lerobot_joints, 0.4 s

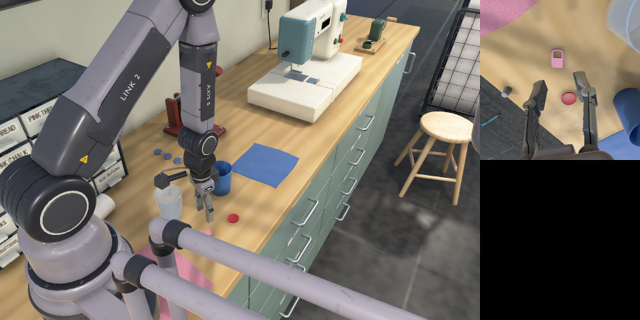R joints 7 47 139 -1 -7 16, 280 -32 80, 0 0 -100, 36 93 0, 34. Camera -144 -407 684, 65 42 -63, 54 -84 0
{"j1.pos": 6.6, "j2.pos": 47.4, "j3.pos": 139.3, "j4.pos": -1.0, "j5.pos": -6.5, "j6.pos": 15.7, "grip.pos": 36}

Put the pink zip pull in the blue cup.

{"j1.pos": 6.6, "j2.pos": 49.9, "j3.pos": 138.9, "j4.pos": -0.2, "j5.pos": -8.6, "j6.pos": 19.3, "grip.pos": 36}
